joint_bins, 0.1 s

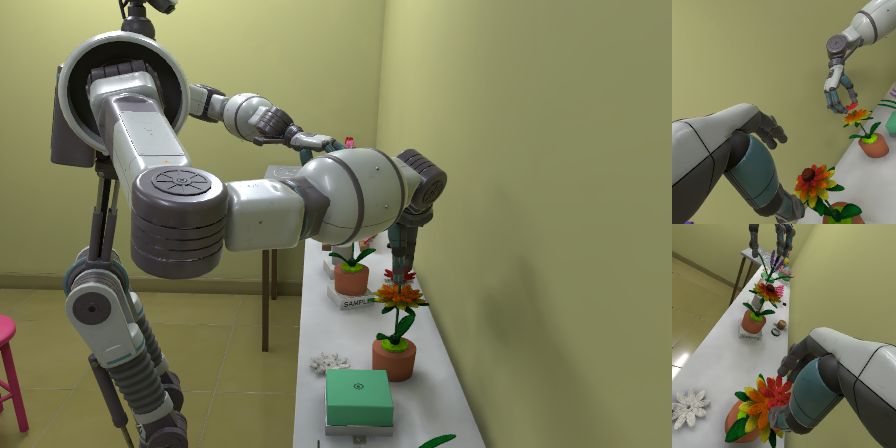R joints 22 77 -17 113 100 -60 -39, 528 -401 243, 1 1 -100, 51 86 1, 51, tips 22 21 153, 33 92 155, 9 92 155. L joints 74 61 -81 138 24 -31 52, 517 10 325, 34 -42 -84, -52 66 -54, 92, tips 21 -2 153, 34 -114 154, 9 -114 154. Torso joints 556. Camera 31 -1377 692, 32 89 -31, 95 -32 4

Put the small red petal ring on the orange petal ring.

128 127 128 127 128 128 127 77 128 128 128 128 128 128 128 128 128 128 128 128 128 128 128 128 198 128 128 128 128 128 128 128 128 128 128
